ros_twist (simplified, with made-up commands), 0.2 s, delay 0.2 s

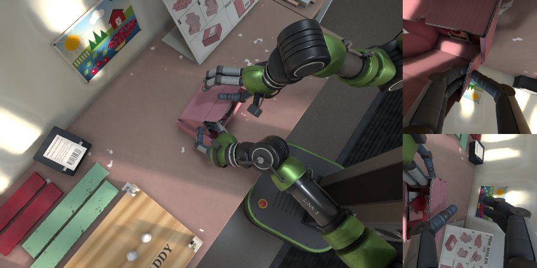R 481 49 271, 79 25 -56, 53 17 83, 47, tips 0 -32 145, 12 31 146, -12 32 147. L 492 105 122, 75 -42 -52, 30 91 -29, 0, tips 0 9 144, 12 -4 145, -12 -7 147. Base. Camera 358 321 826, 18 -27 -95, -89 -46 -3

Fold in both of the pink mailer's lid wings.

right_twist: {linear: {x: -0.003, y: -0.001, z: -0.008}, angular: {x: 0.00, y: 0.00, z: 0.00}}
right_gripper: {position: 0.047}
right_thumb: {thumb_x: 0.000, thumb_y: 0.000, thumb_z: 0.000}
right_index: {index_x: 0.000, index_y: 0.000, index_z: 0.000}
right_middle: {middle_x: 0.000, middle_y: 0.000, middle_z: 0.000}
left_twist: {linear: {x: -0.001, y: 0.011, z: 0.003}, angular: {x: 0.24, y: 0.02, z: -0.29}}
left_gripper: {position: 0.000}
left_thumb: {thumb_x: 0.000, thumb_y: 0.036, thumb_z: 0.011}
left_index: {index_x: 0.000, index_y: -0.036, index_z: 0.015}
left_middle: {middle_x: 0.000, middle_y: -0.045, middle_z: 0.015}
cmd_vel: {linear: {x: 0.000, y: 0.000}, angular: {z: 0.00}}
